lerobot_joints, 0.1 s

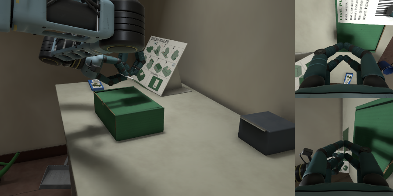R joints 80 8 -107 110 14 -108 -66, 487 1 177, 90 -18 -41, -40 8 -91, 0, tips 19 -7 130, 19 5 131, -19 6 130, -19 -5 131. L joints 97 14 -107 60 -77 80 -147, 579 85 160, 0 0 -100, -98 19 0, 0, tips 19 6 130, 19 -7 130, -19 -8 130, -19 5 130. Torso joints 698. Base. Camera 55 -721 391, 56 76 -33, 80 -59 1
{"right_j1.pos": 79.6, "right_j2.pos": 8.2, "right_j3.pos": -107.5, "right_j4.pos": 110.2, "right_j5.pos": 14.4, "right_j6.pos": -108.0, "right_j7.pos": -65.5, "right_grip.pos": 0, "right_thumb_x.pos": 18.6, "right_thumb_y.pos": -6.6, "right_thumb_z.pos": 130.3, "right_index_x.pos": 18.6, "right_index_y.pos": 4.7, "right_index_z.pos": 131.1, "right_middle_x.pos": -18.6, "right_middle_y.pos": 6.4, "right_middle_z.pos": 130.3, "right_ring_x.pos": -18.6, "right_ring_y.pos": -5.0, "right_ring_z.pos": 130.9, "left_j1.pos": 96.8, "left_j2.pos": 13.8, "left_j3.pos": -107.4, "left_j4.pos": 60.4, "left_j5.pos": -76.5, "left_j6.pos": 79.6, "left_j7.pos": -146.8, "left_grip.pos": 0, "left_thumb_x.pos": 18.6, "left_thumb_y.pos": 6.1, "left_thumb_z.pos": 130.1, "left_index_x.pos": 18.6, "left_index_y.pos": -7.3, "left_index_z.pos": 130.3, "left_middle_x.pos": -18.6, "left_middle_y.pos": -7.9, "left_middle_z.pos": 130.2, "left_ring_x.pos": -18.6, "left_ring_y.pos": 5.3, "left_ring_z.pos": 130.1, "t1.pos": 697.7, "forward.pos": 0.0, "left.pos": 0.0, "turn_left.pos": 0.0}

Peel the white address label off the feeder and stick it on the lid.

{"right_j1.pos": 78.8, "right_j2.pos": 7.8, "right_j3.pos": -108.3, "right_j4.pos": 109.7, "right_j5.pos": 13.7, "right_j6.pos": -107.9, "right_j7.pos": -64.8, "right_grip.pos": 0, "right_thumb_x.pos": 18.6, "right_thumb_y.pos": 2.0, "right_thumb_z.pos": 126.3, "right_index_x.pos": 18.6, "right_index_y.pos": -10.7, "right_index_z.pos": 123.1, "right_middle_x.pos": -18.6, "right_middle_y.pos": -7.4, "right_middle_z.pos": 123.7, "right_ring_x.pos": -18.6, "right_ring_y.pos": 10.8, "right_ring_z.pos": 122.6, "left_j1.pos": 96.8, "left_j2.pos": 13.3, "left_j3.pos": -107.3, "left_j4.pos": 60.9, "left_j5.pos": -76.6, "left_j6.pos": 79.5, "left_j7.pos": -145.9, "left_grip.pos": 0, "left_thumb_x.pos": 18.6, "left_thumb_y.pos": 4.6, "left_thumb_z.pos": 129.4, "left_index_x.pos": 18.6, "left_index_y.pos": -4.1, "left_index_z.pos": 129.0, "left_middle_x.pos": -18.6, "left_middle_y.pos": -4.5, "left_middle_z.pos": 128.7, "left_ring_x.pos": -18.6, "left_ring_y.pos": 1.2, "left_ring_z.pos": 128.9, "t1.pos": 697.6, "forward.pos": 0.0, "left.pos": 0.0, "turn_left.pos": 0.0}
